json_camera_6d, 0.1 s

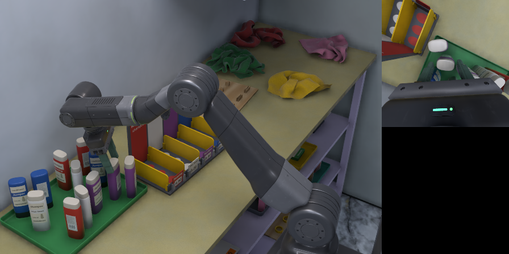R -230 102 1718, 26 80 54, -8 58 -81, 59. Base. Camera 1212, 0 -82 -58
{"arm": {"position": [-0.230, 0.102, 1.718], "rotation": [0.962, -0.166, -0.217, -0.084, 0.576, -0.813], "gripper": 0.059}, "base": [0.000, 0.000, 0.000]}

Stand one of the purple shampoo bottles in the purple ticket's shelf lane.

{"arm": {"position": [-0.230, 0.102, 1.718], "rotation": [0.962, -0.166, -0.216, -0.084, 0.575, -0.814], "gripper": 0.039}, "base": [0.000, 0.000, 0.000]}
